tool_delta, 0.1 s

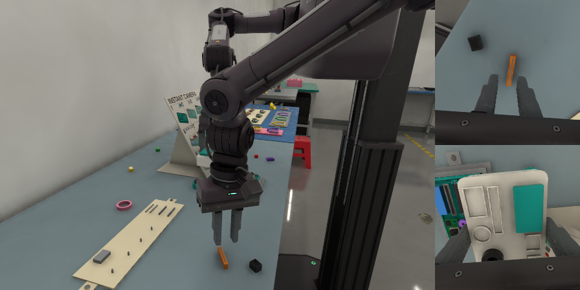R 8 286 805, 0 100 -1, -95 0 31, 91. L 25 335 453, 0 100 0, -96 0 -29, 24. Base. Camera 391, 1 31 95, 100 -3 0

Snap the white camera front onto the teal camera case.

R498501506500500500490 L500500500 B500500500
